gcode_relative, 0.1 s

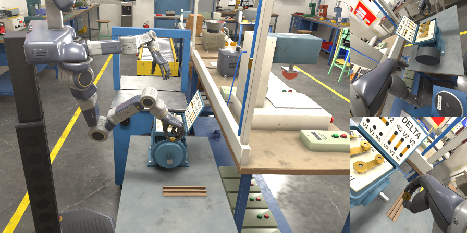R 464 -277 983, -1 0 -100, 99 -11 -1, 19, tips 15 30 124, 24 64 125, 6 64 125, -10 43 56, -22 42 51. L 593 299 1093, 0 0 -100, -34 94 0, 96, tips 15 12 123, 21 -106 124, 4 -106 125, -13 -107 122, -28 -104 102. Base. Camera 10 -1350 1631, 36 83 -42, 93 -37 5

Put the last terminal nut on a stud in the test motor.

T1 G91 G1 X8.3 Y19.3 Z10.1 A0.1 B0.3 C5.6 S4.0
